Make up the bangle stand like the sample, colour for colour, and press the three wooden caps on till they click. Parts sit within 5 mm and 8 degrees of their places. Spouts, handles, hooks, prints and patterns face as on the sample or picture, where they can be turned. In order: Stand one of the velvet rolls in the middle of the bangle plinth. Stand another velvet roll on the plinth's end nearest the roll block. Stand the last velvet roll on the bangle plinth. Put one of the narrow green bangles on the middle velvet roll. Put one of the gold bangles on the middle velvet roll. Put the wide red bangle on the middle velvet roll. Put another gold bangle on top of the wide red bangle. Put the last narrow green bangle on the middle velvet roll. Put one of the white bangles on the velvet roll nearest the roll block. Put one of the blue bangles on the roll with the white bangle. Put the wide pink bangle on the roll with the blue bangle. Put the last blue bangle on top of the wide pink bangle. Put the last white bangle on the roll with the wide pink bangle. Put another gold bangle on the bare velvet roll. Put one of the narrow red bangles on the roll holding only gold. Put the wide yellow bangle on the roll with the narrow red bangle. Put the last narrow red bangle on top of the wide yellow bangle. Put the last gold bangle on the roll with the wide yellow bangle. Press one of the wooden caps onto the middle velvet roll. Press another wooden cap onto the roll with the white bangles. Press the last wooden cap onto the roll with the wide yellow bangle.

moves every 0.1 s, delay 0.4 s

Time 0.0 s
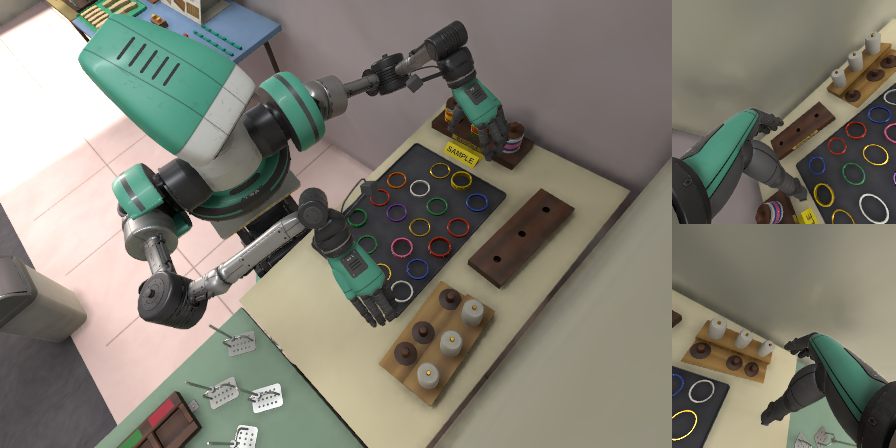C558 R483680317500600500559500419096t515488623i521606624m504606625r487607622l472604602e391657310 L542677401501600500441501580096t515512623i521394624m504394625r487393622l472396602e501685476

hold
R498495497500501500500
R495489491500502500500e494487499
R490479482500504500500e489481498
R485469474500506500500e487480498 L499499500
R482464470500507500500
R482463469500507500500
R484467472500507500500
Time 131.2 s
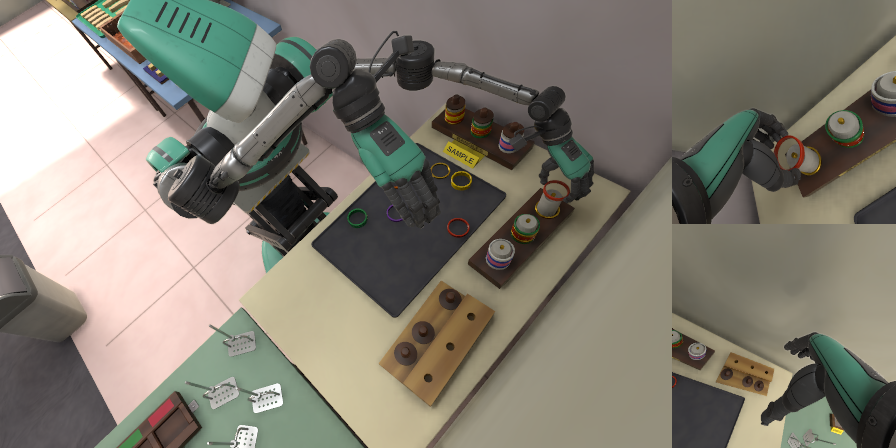C558 R503630339500600500562500421096t515488623i521606624m504606625r487607622l472604602e415626349 L594714386501600499442501581053t516489624i521421625m504421626r488427622l472424609e517670462

L498523500e501505503
L499527500
L500530500
L500530500
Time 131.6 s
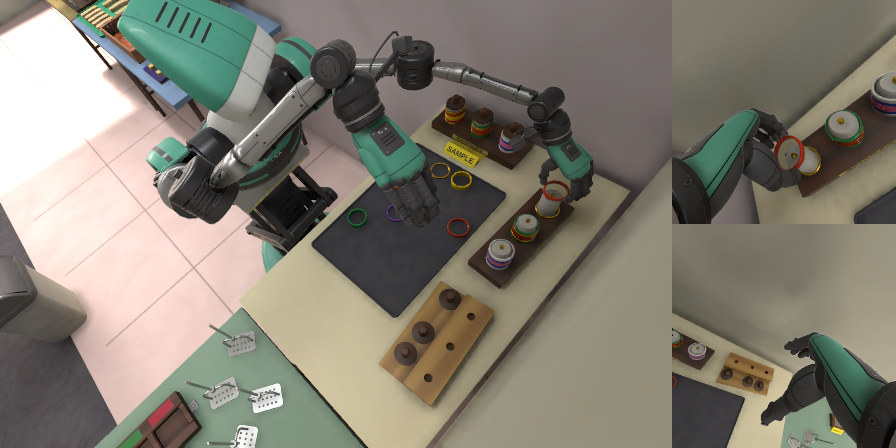C558 R503630339500600500562500421096t515488623i521606624m504606625r487607622l472604602e416626349 L593718386503600501442501581053t516489624i521421625m504421626r488427622l472424609e517671463

L500522500
L500514500
L500507500
hold
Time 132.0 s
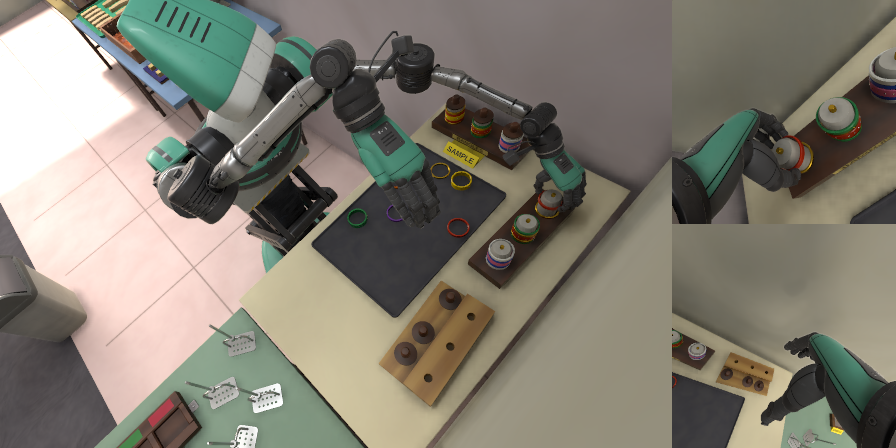C558 R503630339500600500562500421096t515488623i521606624m504606625r487607622l472604602e415626349 L593728386504600501442501581053t516489624i521421625m504421626r488427622l472424609e516675462

L499500500
hold
hold
Lt500496500i500502500
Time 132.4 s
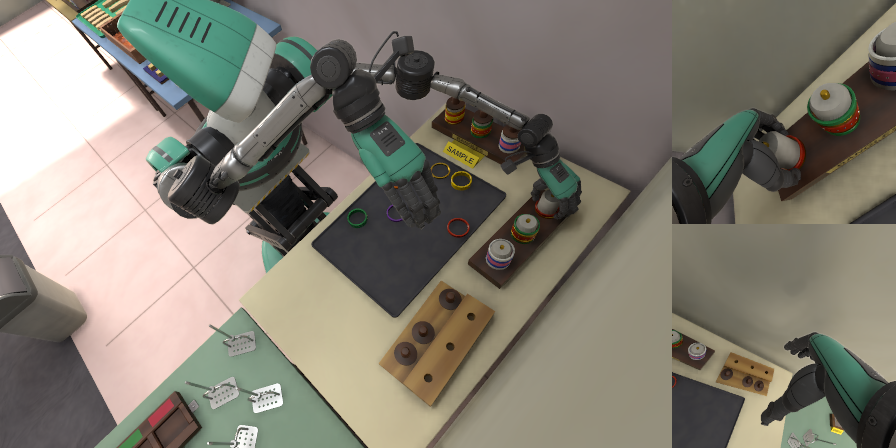C558 R503630339500600500562500421096t515488623i521606624m504606625r487607622l472604602e415626349 L593733386504600501442501581053t516489624i521421625m504421626r488427622l472424609e516677461

L500499500t500499500i500501500m500501500
Lt500501500i500499500m500499500r500499500
L500499500t500501500i500499500m500498500r500498500l500498500
Lt500502500i500498500m500497500r500497500l500497500
L500497500t500503500i500497500m500497500r500497500l500496500
L500489500t500505500i500494500m500494500r500493500l500493500
L499478500t500505500i500492500m500493500r500486500l501489500
L498463501500501500500i500494500r500488500
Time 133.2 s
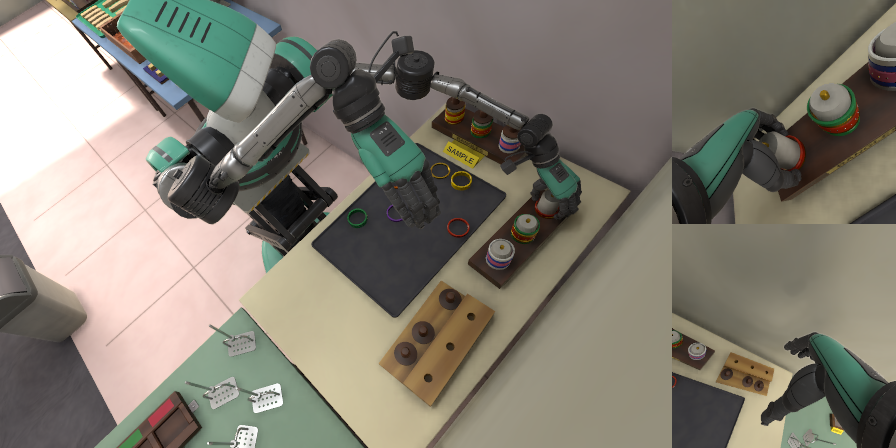C558 R503630339500600500562500421096t515488623i521606624m504606625r487607622l472604602e415626349 L593733386504600501442501581056t516490624i521420625m504419626r488426622l472424609e516677462

L496453503500502500500t500501500
L483458512500505501500l500498499e503481530
L468472523500508501500
L459491532500509501500
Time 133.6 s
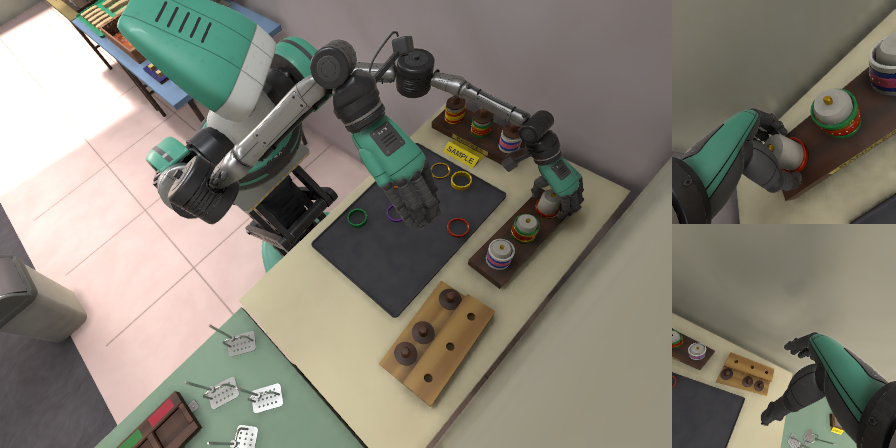C558 R503630339500600500562500421096t515488623i521606624m504606625r487607622l472604602e415626349 L593727386504600501442501582067t515495624i521413625m504413626r488415622l472413610e517674463

L455504534500509501500l499497499
L454514534500509502500
L454517533500509502500
L454519532500509502500
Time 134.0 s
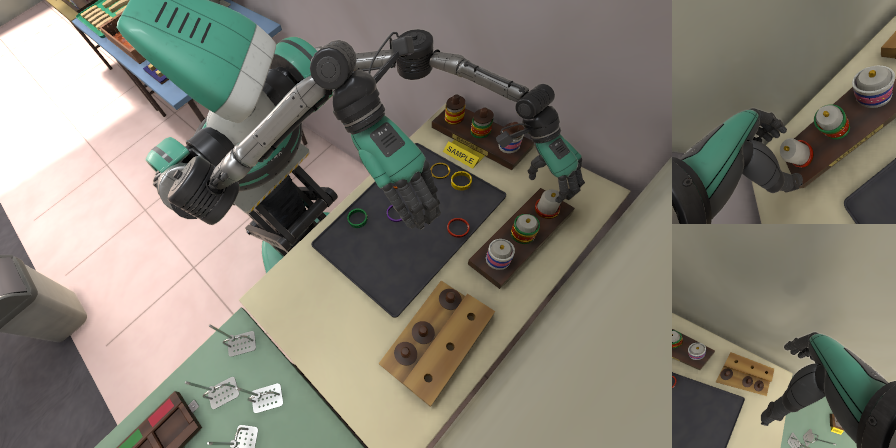C558 R503630339500600500562500421096t515488623i521606624m504606625r487607622l472604602e416626349 L584712392504600501449501586069t515496624i521411625m504411626r488411622l473412610e517668481

L455521532500509502500
L458524531500509502500
L462526528500508502500
L471528521500507501500
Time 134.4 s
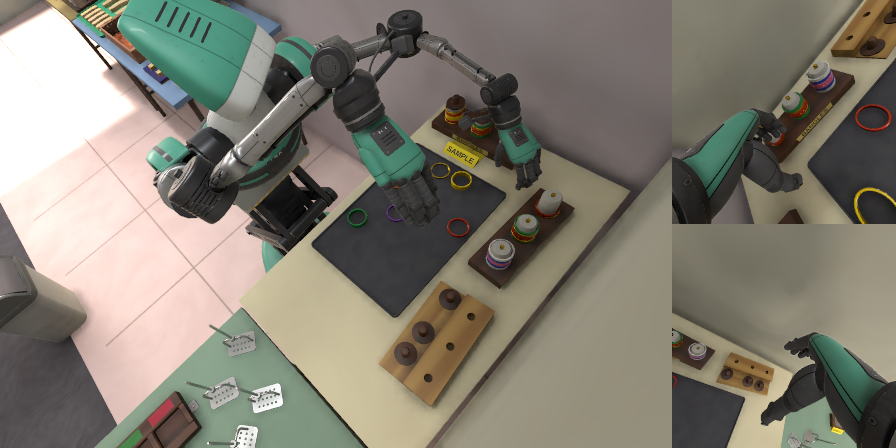C558 R503630339500600500562500421096t515488623i521606624m504606625r487607622l472604602e415626349 L565718405504600500460501592069t515496624i521411625m504411626r488411622l473412609e510670503

L480528514500505501500
L490522507501503501500
L497514503
L500507501
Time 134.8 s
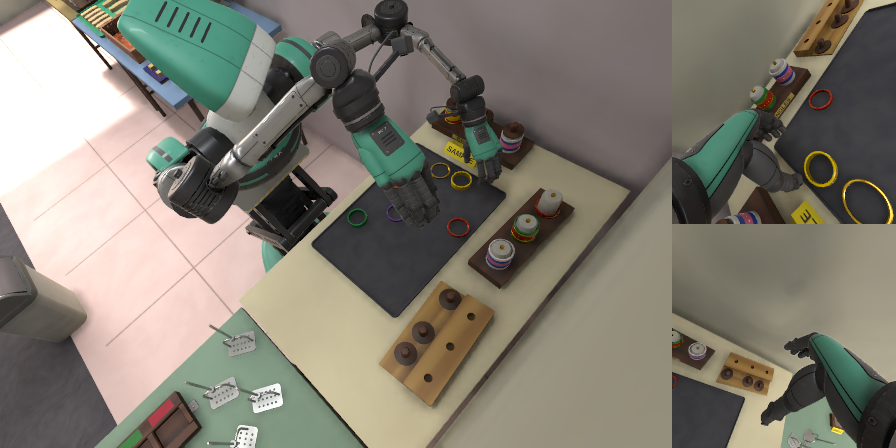C558 R503630339500600500562500421096t515488623i521606624m504606625r487607622l472604602e415626349 L547729418502600500472501596069t515496624i521411625m504411626r488411622l473412609e502670516

hold
hold
hold
L500507500499500500500t500493500i500505500m500505499r500505500l500503500
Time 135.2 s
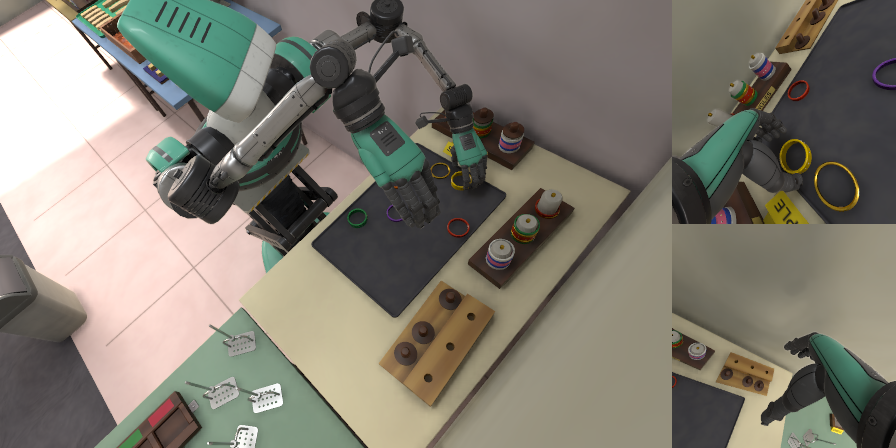C558 R503630339500600500562500421096t515488623i521606624m504606625r487607622l472604602e415626349 L545736420502600500475500597069t515496624i521411625m504411626r488411622l473412609e502671517

L500515500l500503500
L500516501t500493500i500505500m500505500r500505500l499501499
L500512501t500495500i500505500m500505500r500505500l499498499
L500506500t500495500i500505500m500505500r500505500l499497498
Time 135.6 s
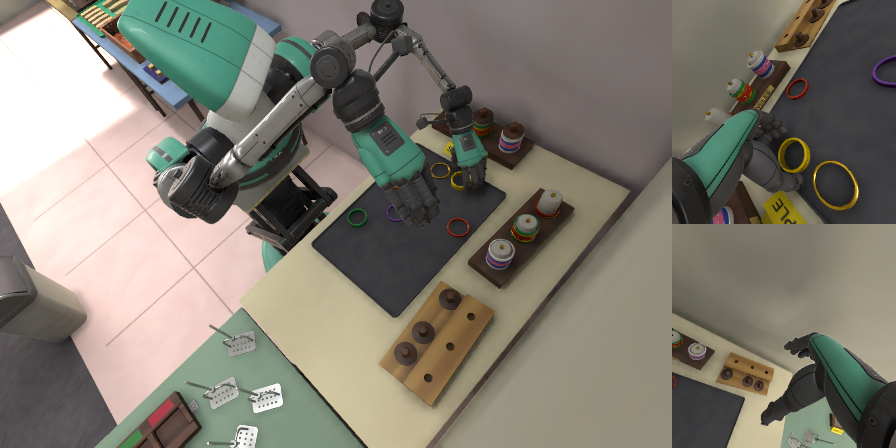C558 R503630339500600500562500421096t515488623i521606624m504606625r487607622l472604602e415626349 L545737420502600500475501597068t515494624i521412625m504412625r488411622l473413610e502671517

Li500505500m500505500r500505500l499496498
Lt499500500i500501500m500499500r500505500l499492498
L500500500t500495500i500502500m500499500
L500496500t500494500m500499500
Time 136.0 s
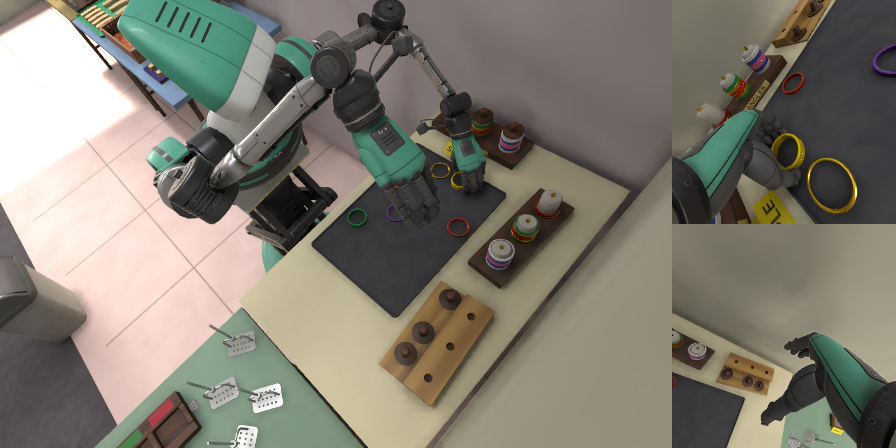C558 R503630339500600500562500421096t515488623i521606624m504606625r487607622l472604602e415626349 L545742420502600499475501597054t515488624i521419625m504419625r488419622l473418611e502672516

L501489499t500493500i500503500m500502500
L506477495500498500500r500501500
L513469490500496500500i500504500m500503500
L523467483500494500500t501495500e511497484
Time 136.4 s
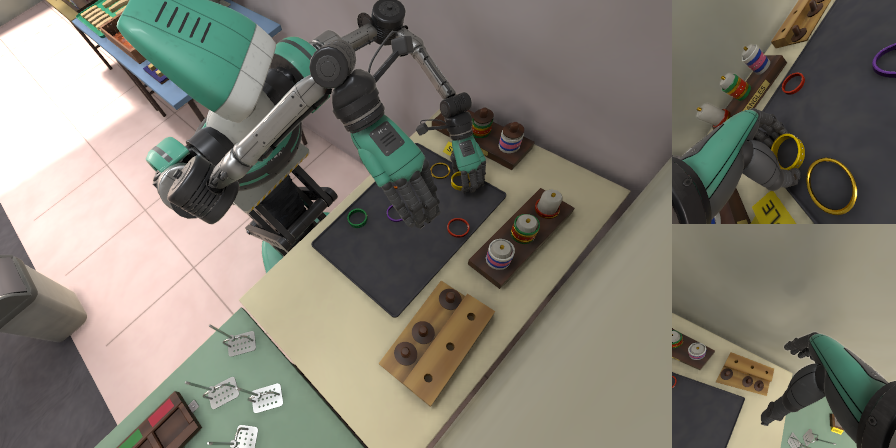C558 R503630339500600500562500421096t515488623i521606624m504606625r487607622l472604602e415626349 L545741420501600500475501597054t515487624i521419625m504418625r488423622l472410609e502672516

L532470477500493500500e516496475
L537474473500493500500
L538478472500493500500
L539479471500493499500
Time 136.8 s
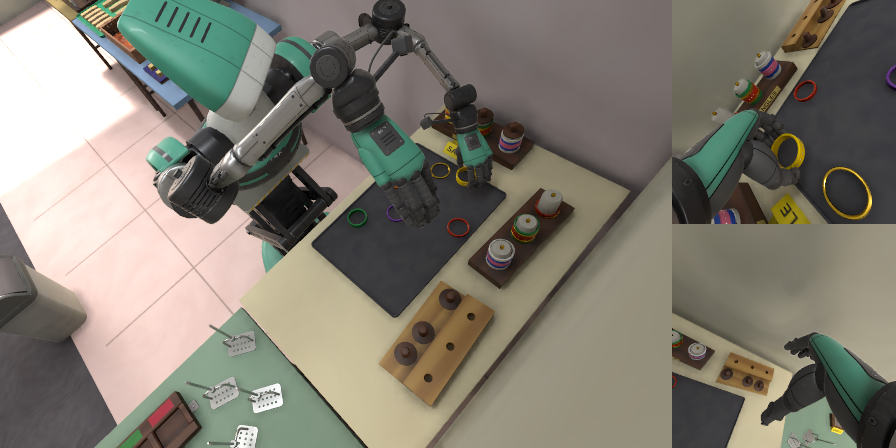C558 R503630339500600500562500421096t515488623i521606624m504606625r487607622l472604602e415626349 L550731416501600500470501595053t515487624i521419626m504419625r488424622l472410609e504671513

L539480471500493499500
L539481471500492499500
L540482471500492499500e510493452
L539484472500493499500
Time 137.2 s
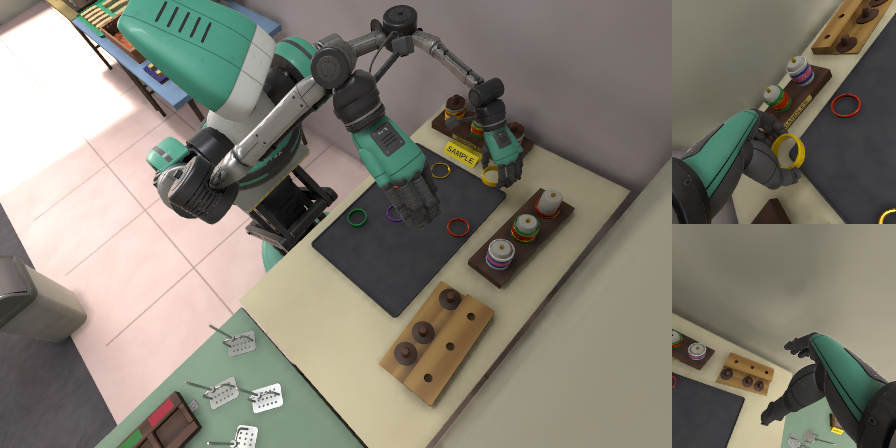C558 R503630339500600500562500421096t515488623i521606624m504606625r487607622l472604602e415626349 L569720403501600500459500591053t516487625i521419626m504419625r488424622l472410609e512671499

L537487474500494499500
L531494478500495499500
L524501483500496498500
L513507491
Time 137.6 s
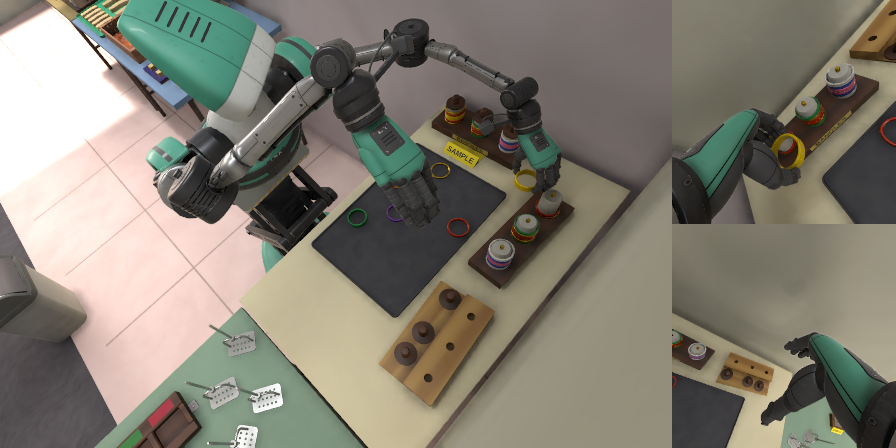C558 R503630339500600500562500421096t515488623i521606624m504606625r487607622l472604602e415626349 L583713393501600500451500587053t516487625i521419626m504419625r488424622l472410609e517668479

L505509497
L501506501
hold
hold
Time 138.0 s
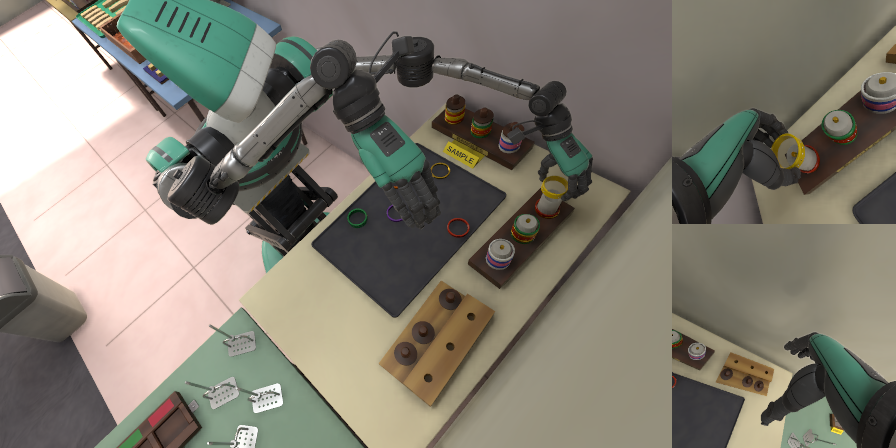C558 R503630339500600500562500421096t515488623i521606624m504606625r487607622l472604602e415626349 L593713386501600500446500584053t516487625i521419626m504419625r488424622l472410609e517668461

hold
L500507501
L500515501
L500521501
